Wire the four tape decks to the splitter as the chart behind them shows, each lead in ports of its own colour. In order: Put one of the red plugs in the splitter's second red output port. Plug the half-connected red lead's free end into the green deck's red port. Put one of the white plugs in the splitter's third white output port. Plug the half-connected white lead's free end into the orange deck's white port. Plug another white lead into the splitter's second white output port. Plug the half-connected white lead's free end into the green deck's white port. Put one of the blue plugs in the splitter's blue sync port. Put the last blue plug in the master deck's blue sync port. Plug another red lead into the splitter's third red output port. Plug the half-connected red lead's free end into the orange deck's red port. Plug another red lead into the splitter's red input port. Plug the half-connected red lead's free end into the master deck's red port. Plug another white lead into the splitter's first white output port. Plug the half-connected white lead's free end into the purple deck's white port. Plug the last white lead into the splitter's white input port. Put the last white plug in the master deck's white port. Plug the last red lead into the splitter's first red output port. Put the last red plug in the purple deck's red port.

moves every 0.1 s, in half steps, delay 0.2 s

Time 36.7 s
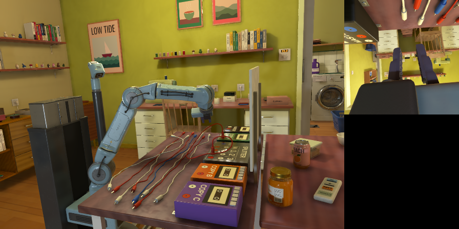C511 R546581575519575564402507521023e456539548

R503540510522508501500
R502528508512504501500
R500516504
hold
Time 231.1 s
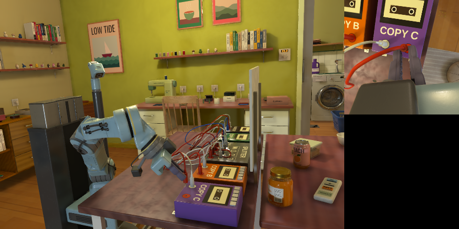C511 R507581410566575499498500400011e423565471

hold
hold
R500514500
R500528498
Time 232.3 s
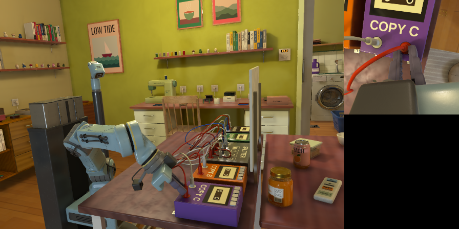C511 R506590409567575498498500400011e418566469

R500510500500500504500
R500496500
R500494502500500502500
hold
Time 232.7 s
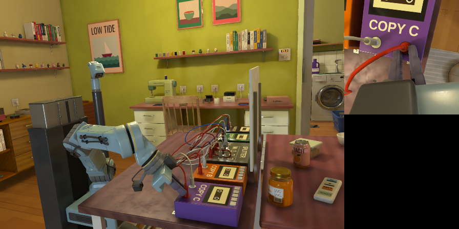C511 R506591409566575499498500400011e418566469

R500494502
hold
R500494502500498498510
R500494502500498498508
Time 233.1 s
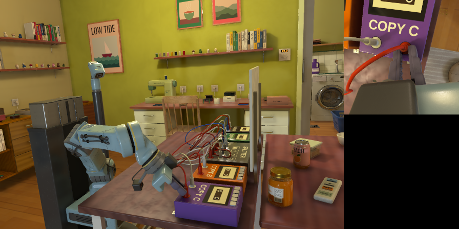C511 R506591409565576499498500400011e418566469

hold
hold
hold
R498502502
R496498504
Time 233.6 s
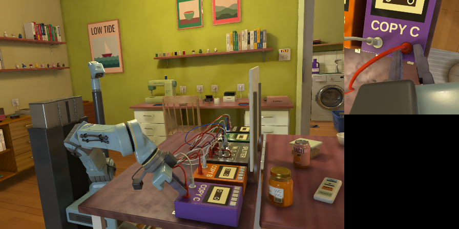C511 R507590409566575499499500400019e418566469

R488482503
R480464501
R468438500
R456418502
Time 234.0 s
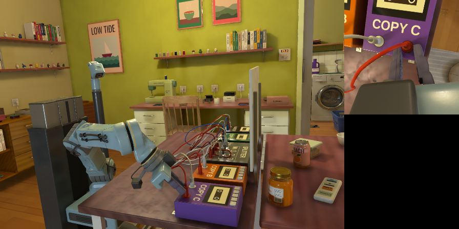C511 R505588410566575499499500400019e417565470

R445410511
R435418520500500500540
R428432530500500502540
R422444538500500502540e443450547
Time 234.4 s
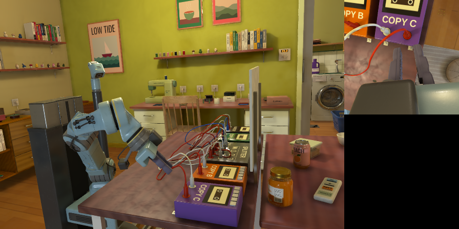C511 R496572411566575499498500400019e416561473

R422450542500500500539
R426456540
R444468531
R465480520
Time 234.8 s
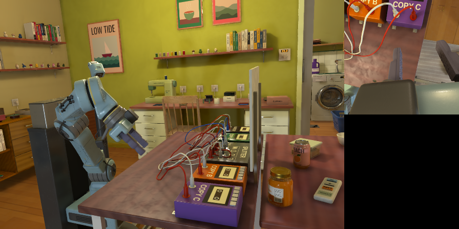C511 R482560417566575499498500400053e404551483

R484490509
hold
hold
hold
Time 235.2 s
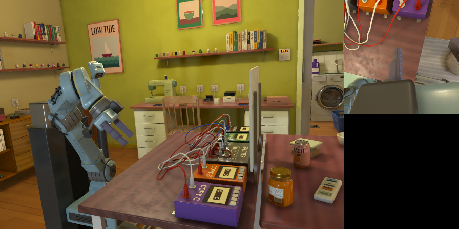C511 R471553423566575499498500400071e398547488

hold
hold
hold
hold
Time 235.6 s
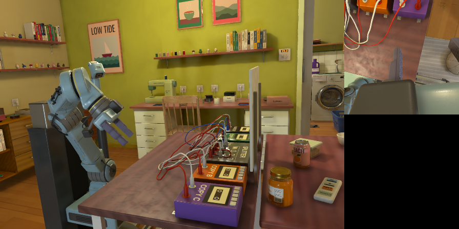C511 R471553423566575499498500400071e398547488

hold
hold
hold
hold
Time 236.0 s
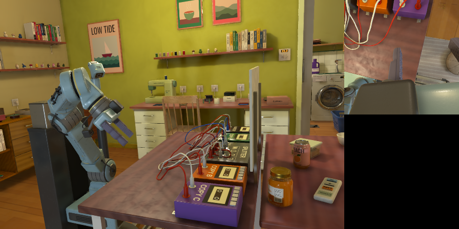C511 R471553423566575499498500400071e398547488

done
